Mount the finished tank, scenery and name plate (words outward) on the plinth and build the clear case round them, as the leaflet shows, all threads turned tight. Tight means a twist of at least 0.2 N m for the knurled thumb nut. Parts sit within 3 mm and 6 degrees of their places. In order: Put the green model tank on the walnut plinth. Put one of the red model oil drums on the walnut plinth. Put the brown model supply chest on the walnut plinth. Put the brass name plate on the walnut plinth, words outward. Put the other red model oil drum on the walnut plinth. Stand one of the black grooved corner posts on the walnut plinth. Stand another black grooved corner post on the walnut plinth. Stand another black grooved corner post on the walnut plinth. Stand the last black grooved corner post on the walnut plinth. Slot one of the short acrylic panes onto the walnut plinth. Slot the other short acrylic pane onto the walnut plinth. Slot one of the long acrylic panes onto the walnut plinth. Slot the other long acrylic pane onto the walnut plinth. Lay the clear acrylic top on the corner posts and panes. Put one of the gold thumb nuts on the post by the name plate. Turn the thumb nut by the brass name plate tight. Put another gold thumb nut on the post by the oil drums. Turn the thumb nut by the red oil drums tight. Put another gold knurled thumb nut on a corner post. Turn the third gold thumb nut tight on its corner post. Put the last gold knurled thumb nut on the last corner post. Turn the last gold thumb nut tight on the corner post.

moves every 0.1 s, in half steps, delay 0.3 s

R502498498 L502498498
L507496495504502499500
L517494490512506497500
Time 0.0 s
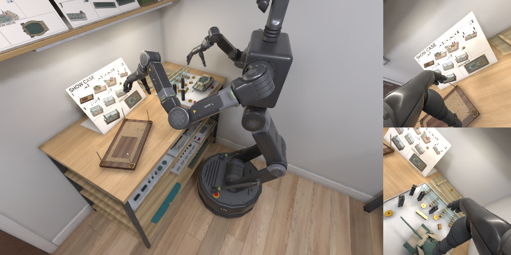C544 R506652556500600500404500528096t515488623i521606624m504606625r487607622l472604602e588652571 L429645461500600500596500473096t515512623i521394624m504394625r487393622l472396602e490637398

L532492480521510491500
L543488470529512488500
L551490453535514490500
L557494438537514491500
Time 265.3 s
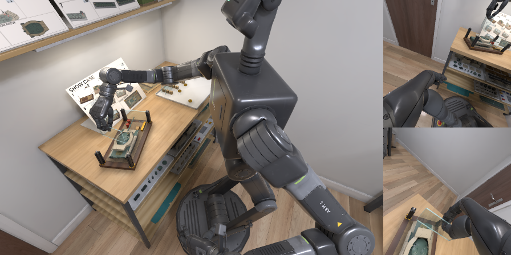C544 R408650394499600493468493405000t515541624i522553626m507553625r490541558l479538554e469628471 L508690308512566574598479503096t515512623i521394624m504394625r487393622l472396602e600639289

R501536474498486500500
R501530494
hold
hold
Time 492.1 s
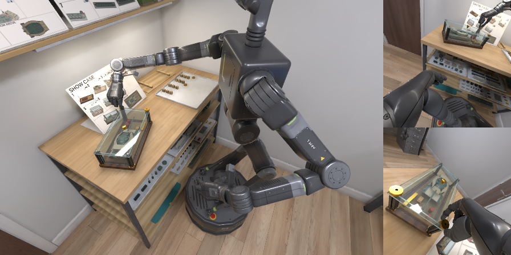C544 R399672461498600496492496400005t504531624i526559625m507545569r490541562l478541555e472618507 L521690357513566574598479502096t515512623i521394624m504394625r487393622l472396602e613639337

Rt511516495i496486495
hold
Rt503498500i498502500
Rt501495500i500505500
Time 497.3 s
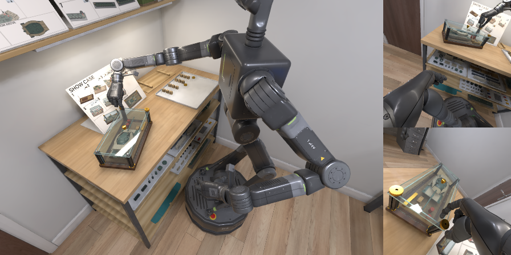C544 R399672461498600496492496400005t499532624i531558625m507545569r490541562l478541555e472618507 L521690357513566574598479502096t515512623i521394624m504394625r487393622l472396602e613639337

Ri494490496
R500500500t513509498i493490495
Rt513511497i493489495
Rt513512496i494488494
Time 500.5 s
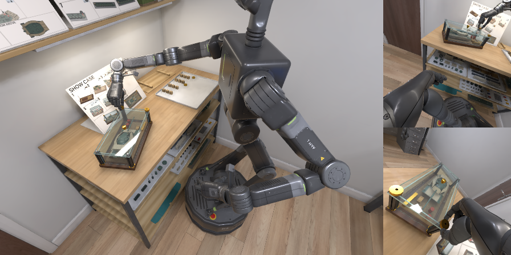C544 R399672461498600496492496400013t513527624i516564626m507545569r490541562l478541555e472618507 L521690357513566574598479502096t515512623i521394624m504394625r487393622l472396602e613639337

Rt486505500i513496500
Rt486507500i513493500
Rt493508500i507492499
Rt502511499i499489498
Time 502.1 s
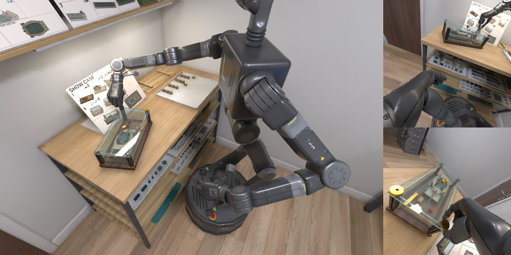C544 R399672461498600496492496400009t506529624i521561625m507545569r490541562l478541555e472618507 L521690357513566574598479502096t515512623i521394624m504394625r487393622l472396602e613639337

Rt506502499i500499499
Rt505495500i500505500
Ri500505500
hold
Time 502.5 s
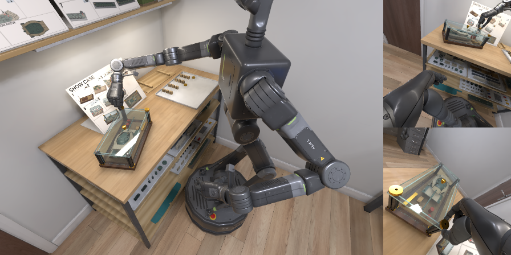C544 R399672461498600496492496400011t510528624i515562625m507545569r490541562l478541555e472618507 L521690357513566574598479502096t515512623i521394624m504394625r487393622l472396602e613639337

hold
hold
hold
Rt500501500i499501500m500500502r500500501l500500501
Rr500500502l500500502
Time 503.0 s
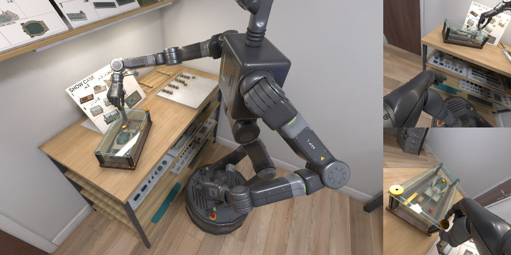C544 R399672461498600496492496400018t515523624i515568625m507545569r490541562l478541555e472618507 L521690357513566574598479502096t515512623i521394624m504394625r487393622l472396602e613639337

Ri500501500
R500496502i500501500m499500502r500500502
R501488504r500500502l500499501
R499482506502500500500
Rm500499501r500499501
Rr500499501l501500501
Rm500499501l501500501
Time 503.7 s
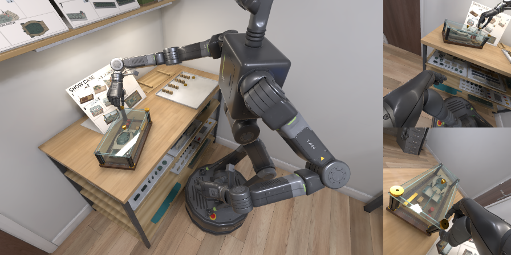C544 R399671461498600496492496400018t515524624i515569625m506545573r490541565l478540558e472618507 L521690357513566574598479502096t515512623i521394624m504394625r487393622l472396602e613639337

Rm500500501
Rl500499501
Rt500497501i500504501m500500504
Rt500487503i501512502m499501518
Rt500475501i503524501m498520540
Rt501472499i506528499m498554546
Rt501479498m500553531
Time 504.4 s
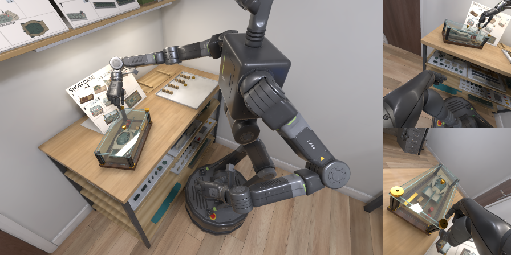C544 R399670462498600497492497400018t515523624i515570626m506544575r490540566l478539560e472617508 L521690357513566574598479502096t515512623i521394624m504394625r487393622l472396602e613639337

Rt500486497i506512497m502537510
Rt500494498i503505498m502518500
Rm501510500
hold
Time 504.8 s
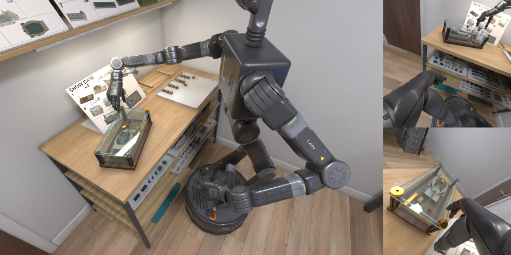C544 R399670462498600497492497400085t515494625i520601626m504587625r490540566l478539560e472617508 L521690357513566574598479502096t515512623i521394624m504394625r487393622l472396602e613639337

hold
hold
Rt500510502i501498500m500496500
Rt500516502i501492500m500490500
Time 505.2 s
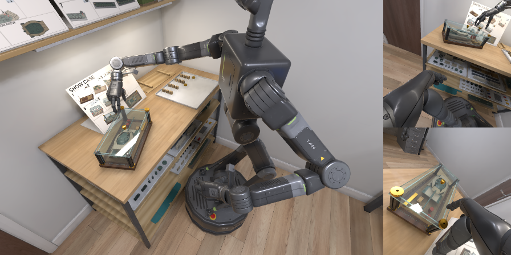C544 R399670462498600497492497400096t515488623i523601626m506606626r490540566l478539560e472617508 L521690357513566574598479502096t515512623i521394624m504394625r487393622l472396602e613639337

Rt500516501i501492499m500489499
R500500500t500511500m500489500
Rt500510500i500494499m500488500
Rt500512500i500489500m500488500
Rt500513500i500487500m500488500
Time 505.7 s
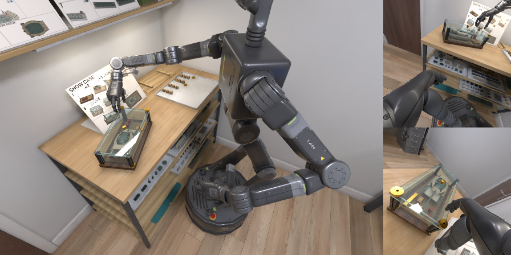C544 R399670462498600497492497400075t515504625i524592626m506596625r490540566l478539560e472617508 L521690357513566574598479502096t515512623i521394624m504394625r487393622l472396602e613639337

R500500500t500510500i500488500m500488500
Rt500507500i500489500m500488500
Rt500502499i500498500m500498499
Rt500499500i500499500m500499500
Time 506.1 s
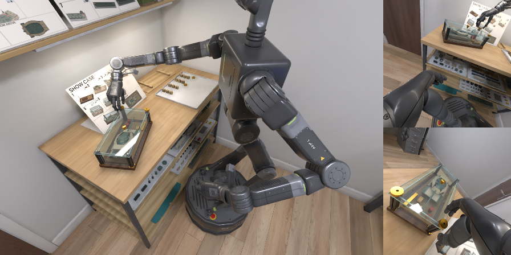C544 R399670462498600497492497400045t515519625i524578625m506579625r490540566l478539560e472617508 L521690357513566574598479502096t515512623i521394624m504394625r487393622l472396602e613639337

R500500500t500501500i500498500m500498500
Rt500508499i499494499m500494499r500500498l501500498
Rt500502500i500497500m500497500r500501500l501500500
Rt500506499i500497500m500498500l500500499
R500500500t500497501i500501501m500501501r500500501l500500501
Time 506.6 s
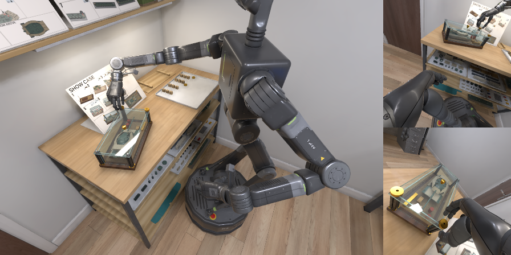C544 R399670462498600497492497400038t515521624i524574625m506574625r490540566l478539560e472617508 L521690357513566574598479502096t515512623i521394624m504394625r487393622l472396602e613639337

R500504500t500498500
R500506500i500501500
R500506502
R498504502
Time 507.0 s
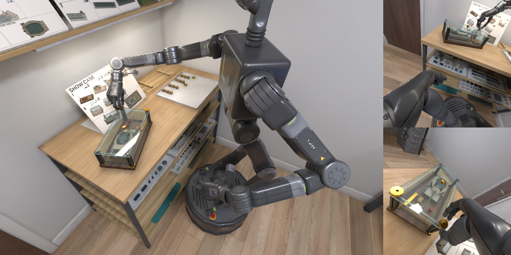C544 R399670461498600497492497400029t515526624i524570625m506570625r490541566l479539559e472617508 L521690357513566574598479502096t515512623i521394624m504394625r487393622l472396602e613639337

hold
R500500500
hold
hold
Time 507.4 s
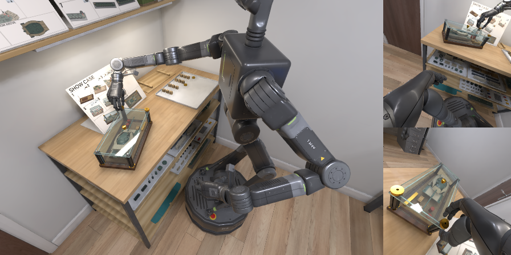C544 R399672462498600497492497400033t515523624i524571625m506571626r490540566l479539560e472618507 L521690357513566574598479502096t515512623i521394624m504394625r487393622l472396602e613639337

hold
Rt500504500i500495500m500495500
Rt501508499i500496499m500496499r500500499l500500499
Rt500501500i500498500m500498500r499500500l501500500
Rt500503499i500498499m500498499l501500500
Rt501513497i499492499m500493498r500500498l500500499
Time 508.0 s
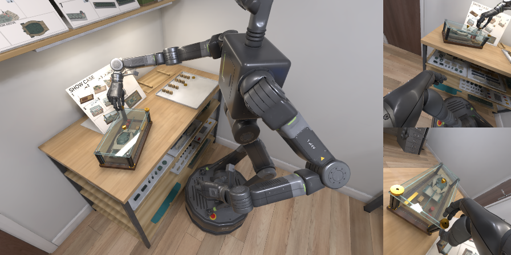C544 R399672461498600497492497400028t515525624i524568626m506569626r490540566l479539560e472618507 L521690357513566574598479502096t515512623i521394624m504394625r487393622l472396602e613639337

Rt502523492i498487496m500488495r500500497l500500497
Rt502519494i499490498m500490497
Rt501515496i499492498m500492498r500500497l501501497
Rt500512497i499493498m500494498r500500497
Rt500509498i499495499m500495499l501501498
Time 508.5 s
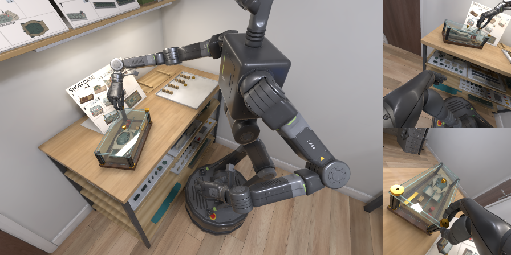C544 R399672462498600497492497400019t516530623i523564625m506565624r490540564l479539558e472618507 L521690357513566574598479502096t515512623i521394624m504394625r487393622l472396602e613639337

Rt500506499i499497499m500497499r500500497l500500498
Rt500503499i500498499m500498499l500500498
Rt500502500i500499500m500499500r500501498l500501498
Rt500504499i500498500m500498499r500502500l500501500
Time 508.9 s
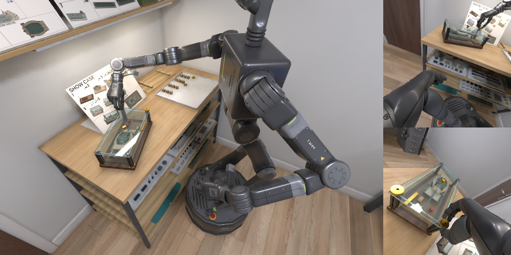C544 R399672462498600497492497400019t515530624i524564625m506564625r490540561l479540555e472618507 L521690357513566574598479502096t515512623i521394624m504394625r487393622l472396602e613639337

Rt501515495i499493498m500493497
Rt503527490i498487496m499487495r500501500
Rt503531486i498484494m499485493r500501498l500500499
Rt503531486i497483494m499484493
Rr500501498l500501498
Rt503530487
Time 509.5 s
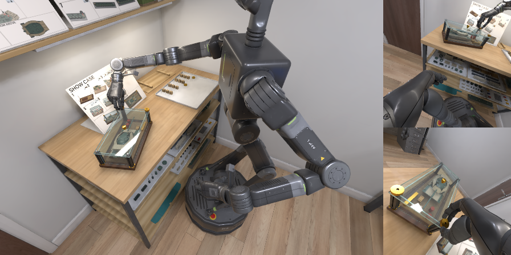C544 R399672462498600497492497400018t516531623i524564625m506564625r490542559l478541553e472618507 L521690357513566574598479502096t515512623i521394624m504394625r487393622l472396602e613639337

hold
hold
Rr499500499l502498502
hold
Rl501498502
Rl501498502
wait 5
R498500500500508502500
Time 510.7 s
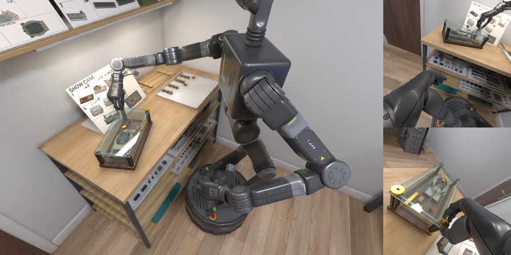C544 R399672462498600497492497400017t516531623i523563625m505563624r490543556l479538554e472618507 L521690357513566574598479502096t515512623i521394624m504394625r487393622l472396602e613639337

R500500502498514502500
R500500502498518500500
R500500502498518500500
R500500502500518500500
R500500502500518500500
